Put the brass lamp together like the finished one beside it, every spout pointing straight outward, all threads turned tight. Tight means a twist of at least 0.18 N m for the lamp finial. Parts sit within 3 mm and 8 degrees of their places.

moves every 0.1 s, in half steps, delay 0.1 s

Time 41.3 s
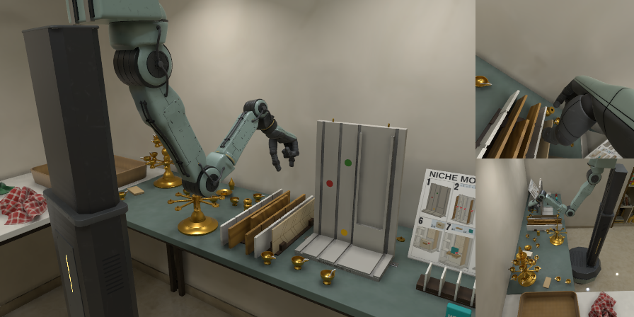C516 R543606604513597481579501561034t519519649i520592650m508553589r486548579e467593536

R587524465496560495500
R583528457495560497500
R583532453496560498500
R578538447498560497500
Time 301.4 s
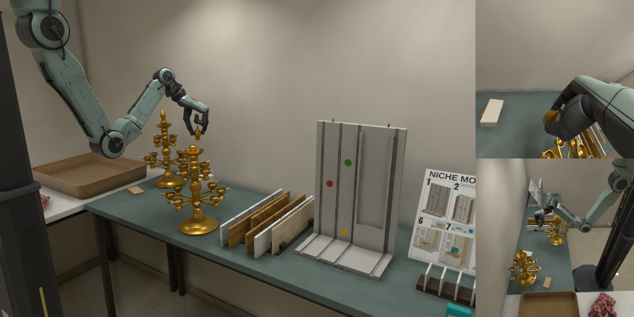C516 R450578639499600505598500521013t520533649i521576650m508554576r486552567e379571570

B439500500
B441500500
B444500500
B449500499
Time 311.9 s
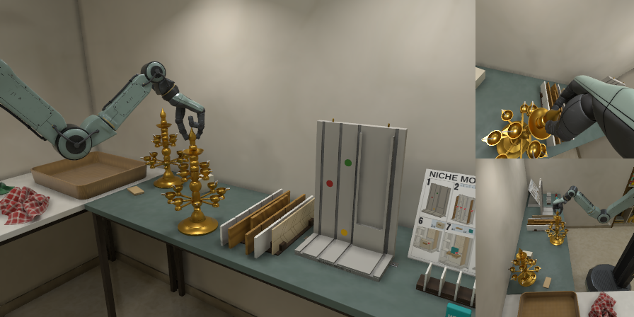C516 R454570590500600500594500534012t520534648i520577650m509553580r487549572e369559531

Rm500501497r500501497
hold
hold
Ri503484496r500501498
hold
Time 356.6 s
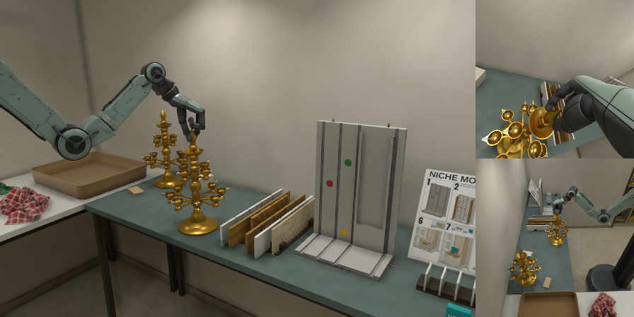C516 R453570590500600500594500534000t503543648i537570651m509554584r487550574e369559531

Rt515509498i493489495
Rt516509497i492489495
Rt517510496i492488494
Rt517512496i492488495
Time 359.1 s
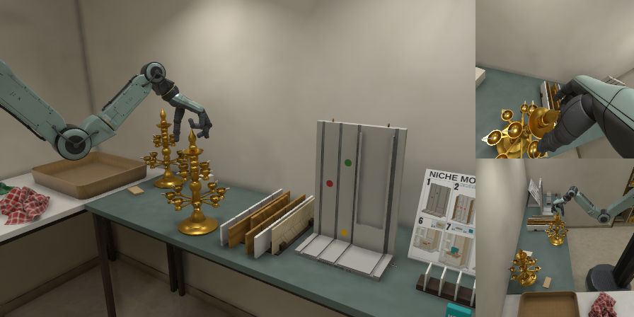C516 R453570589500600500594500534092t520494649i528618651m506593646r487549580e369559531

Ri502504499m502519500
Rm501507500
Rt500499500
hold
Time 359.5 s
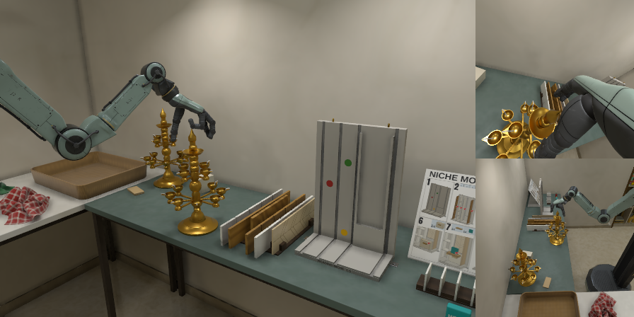C516 R453570590500600500594500534115t519487647i531624650m508624650r487549580e369559531

R500502500500496500500t500509501i500497500m500495500
R500504500500484500500t500512501i500493500m500491500
R500504500499476498500t500511501i500490500m500488500
R499502498500474500500t500509500i500492499m500489500
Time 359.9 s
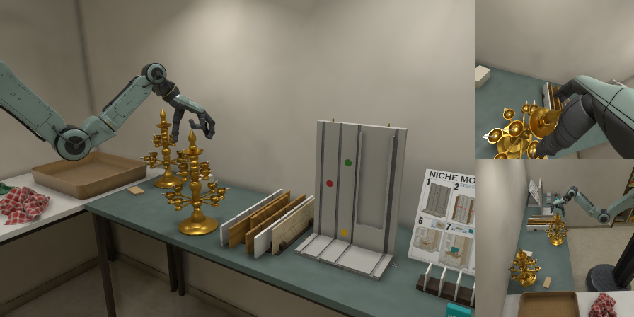C516 R453571590500600500591500541103t520497649i531618651m508619650r487549580e369559530

R499500498500480500500t500509500i500492499m500489500
R500500500500490500500t500511500i500491500m500489500
Rt500511500i500490500m500489500
R500500500t500512500i500489500m500489500
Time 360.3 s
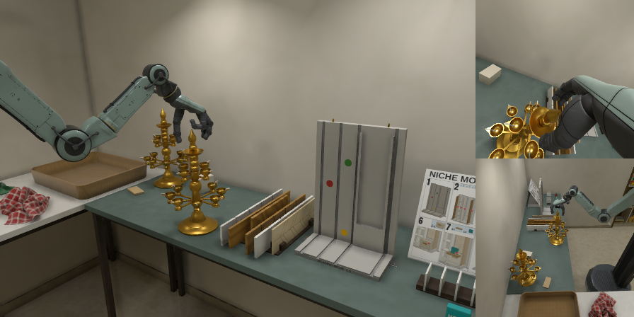C516 R453571590500600499585500552079t519508649i531607650m508605650r487549580e370559528

Rt500511500i500489500m500489500
Rt500510500i500489500m500488500
Rt500509500i500489500m500488500
Rt500509500i500489500m500489500
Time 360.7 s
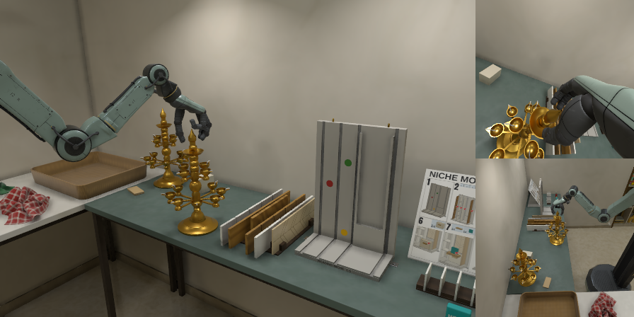C516 R453571589500600499585500552052t519521649i531593650m508591650r487549580e370559528

Rt500509500i500489500m500489500
Rt500509500i500489500m500489500
Rt500510500i500489500m500489500
Rt500510500i500489500m500495500
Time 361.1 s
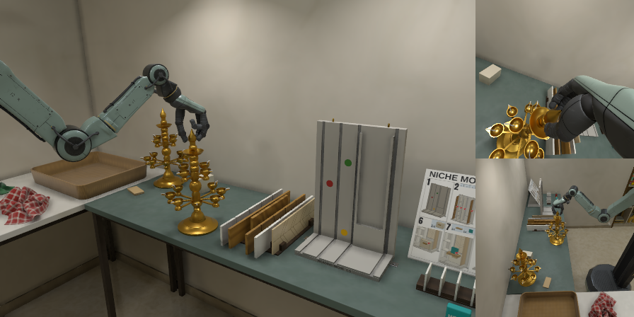C516 R453571590500600499585500552028t519531649i531580650m508577650r487549580e370559528

Ri500499500m500498499
Rt501512496i499495497m500493496r500500499
Rt503526490i498488495m499485493r500500496
Rt503529488i497484494m499483492
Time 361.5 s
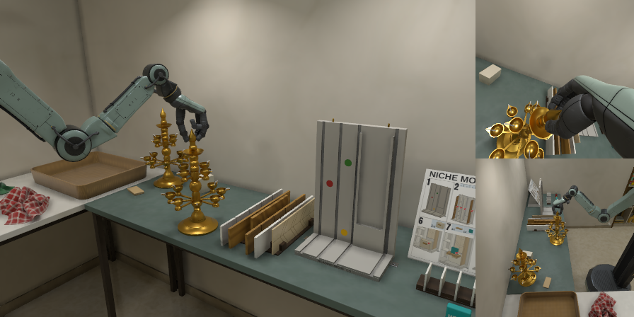C516 R453571589500600499585500552022t519535649i531577650m508576650r487549579e370559528

Rt503524491i498486496m499485494r500500496
Rt503526491i498485496m499484494r500500497
Rt503530489i498484495m499483493r500500497
Rr500500497
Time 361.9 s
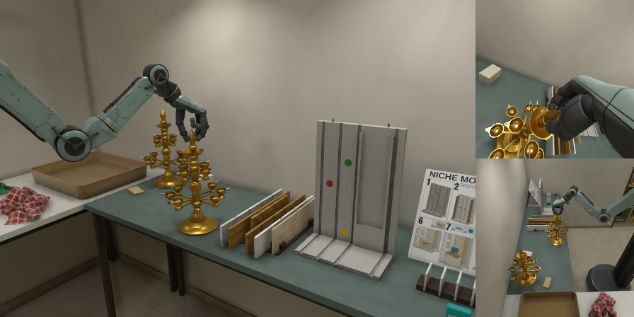C516 R453571590500600500585500552020t519536648i531575650m508574650r487549574e370559528

Rr500501497
Rt504531489r500501497
Rt504532488i497484494r500501497
Ri497483494m499483492r500501497
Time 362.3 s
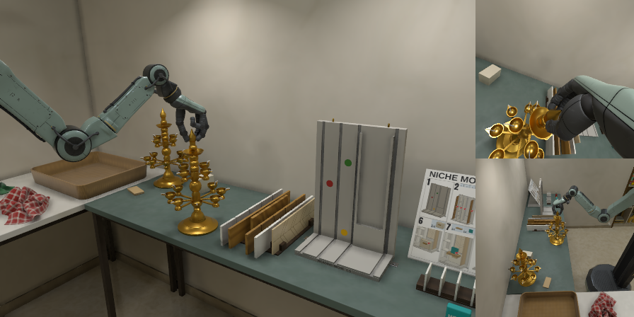C516 R453571590500600500585500552020t519536648i531575650m508574650r487550570e370559528

Rt504533487
Rr500502498
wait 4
R497498500
hold
Rt504535486i496481493m500482492
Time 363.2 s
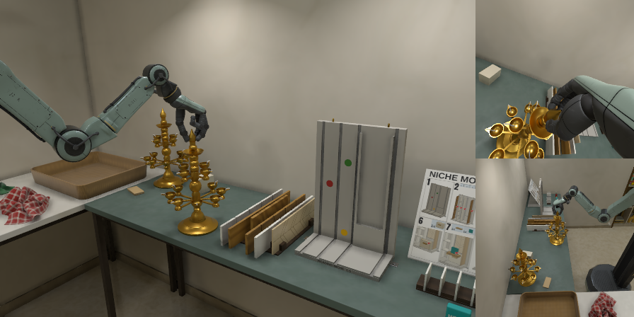C516 R453571589500600500585500552019t519536648i532575650m507574650r487552567e370559528

Rt504537485i496480493
hold
Rm500481491
R497498500500510500500
R497498500500520500500
R497498500500526500500
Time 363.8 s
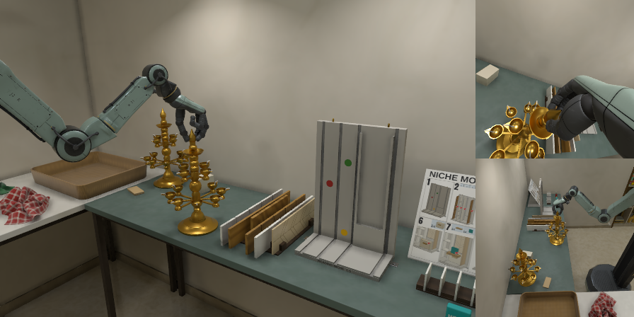C516 R453571590500600500588500548019t519536648i531575650m508574650r487552567e370559529

R497498500500528500500
R499498498500532500500
R499498498498534501500t508537485
R499498498498534501500
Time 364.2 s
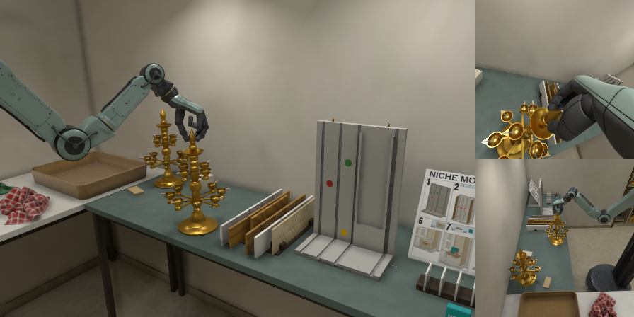C516 R453571590500600500597500524019t515536648i531574650m508575650r487552567e368559532

R499498498500536500500t511537485
R498498497500536500500
R498498497498536501500
R499498498498534501500
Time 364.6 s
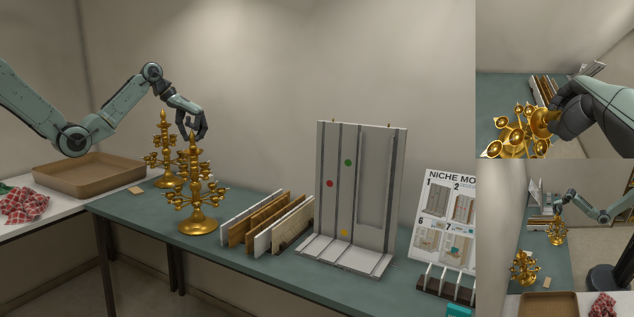C516 R453571590500600500600500502019t515536648i531574650m508575650r487552567e367558535

R499498498498532501500t512537484
R498496497500528500500
R499498498500524500500
R499498498498516501500
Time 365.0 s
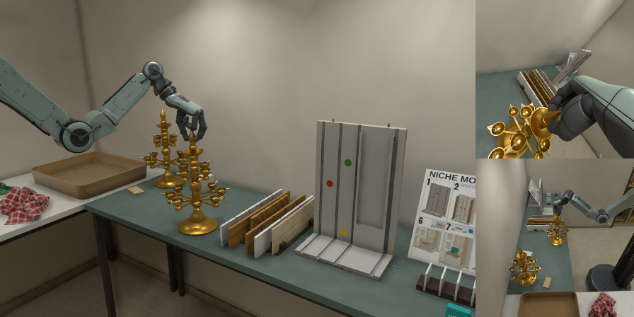C516 R453571590500600500598500480019t516536648i531574650m508575650r487552567e368555539

Rt513537484
hold
R499496498500502500500
hold
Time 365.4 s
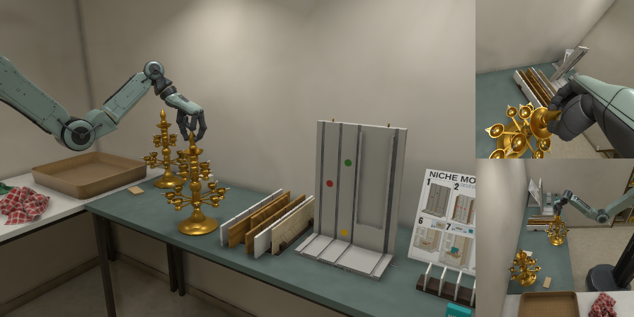C516 R453571590500600500597500476019t516536648i531574650m508575650r487552567e368554540

Rt511530489i497484494m499483493
Rt504512497i499494498m500493498
Rt500499500i500501500m500500501
R499498498m500501500
Ri499501500
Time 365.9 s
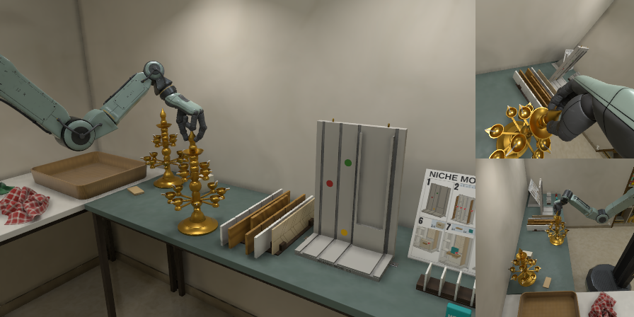C516 R453571590500600500597500475023t516534648i532575650m509576651r487552567e368554540

Rt500500499m500501499
Rt500498499i500502499m500502499
Rt501495500i500506500m500506499r500499503
Rt502492500i499510499m500509499r500498506
Rt503493501i499509500r500499507
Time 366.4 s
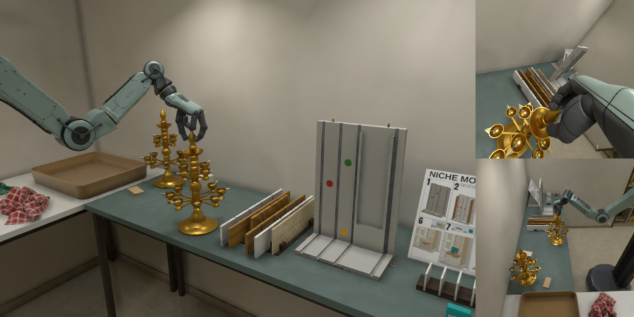C516 R453571590500600500597500475031t516531648i532580650m509581650r487551569e368554540

Ri499505500r500499507
Rr500499506
Rt501500500r500498505
hold
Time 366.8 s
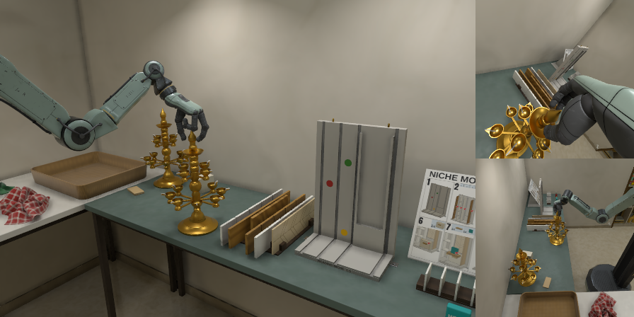C516 R453571590500600500597500475043t519525648i531587650m509587649r487549577e368554540

hold
Rr500500501
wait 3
R500484500t500498500i500502500m500502500
R500466500t500495500i500504500m500505500
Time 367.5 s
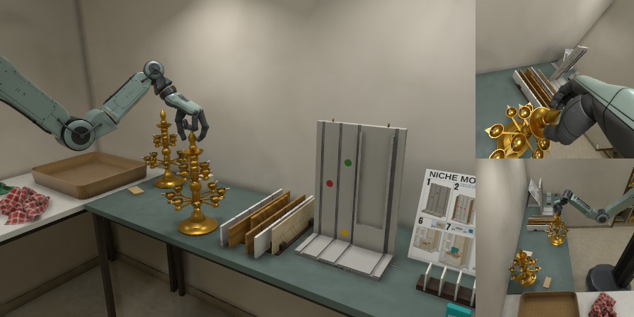C516 R453571590500600500597500475043t519525648i530587650m509587649r487548580e368554540

R500450500i500504500
R499444498500498500500
R499448496500494500500
R499458486503488500500t500499500i500502500m500501500
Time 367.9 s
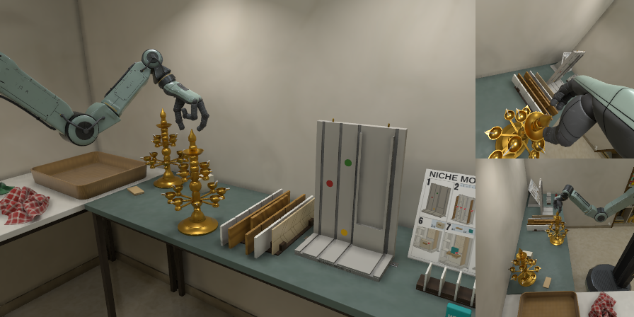C516 R453558589500600500597500477052t519521648i531591650m509592649r487548580e372550543

R498464466504474499500t500496500i500504500m500504500
R497470441504462499500i500504500
R496488417503456500500
R495506403500454503500
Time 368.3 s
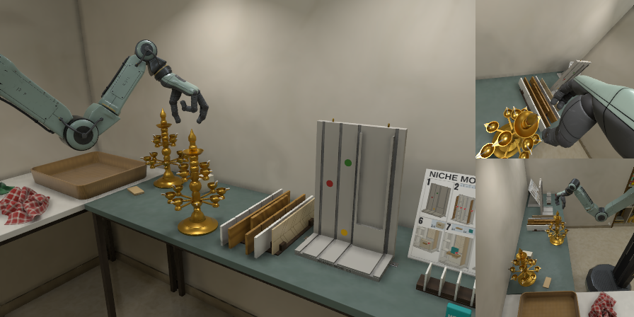C516 R452552580501600503600499498058t519517648i531595650m509595649r487548580e373553537

R492520402497456502500
R490526413496462501500
R490522436497474500500
R492514458497484500500
